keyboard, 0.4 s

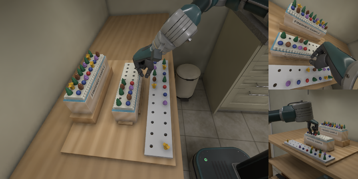R 4 370 401, 0 100 0, -87 0 50, 0, tips 15 37 124, 16 55 126, 6 43 72, -10 40 64, -21 39 58. Camera 518, -7 75 66, 100 10 0

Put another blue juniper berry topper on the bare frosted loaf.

> d64 f39 s15 q1 z14 thumb 0 -3 0 index 0 3 0
